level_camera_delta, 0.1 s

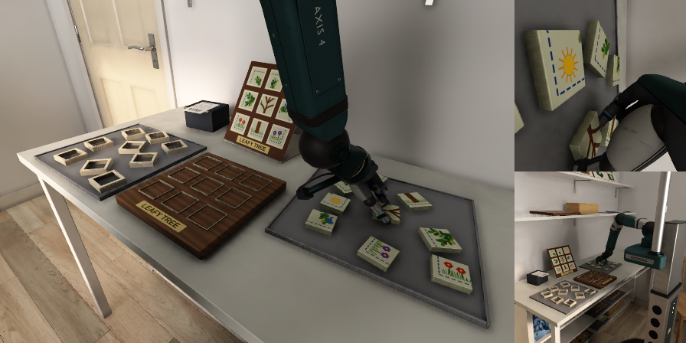R 262 330 436, 62 75 -24, 36 0 93, 30, tips 15 14 125, 15 75 125, 6 44 68. Camera 351, 1 50 87, 100 -2 0

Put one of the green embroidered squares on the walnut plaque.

R501500501500500500501t500499500i500501500m500500501
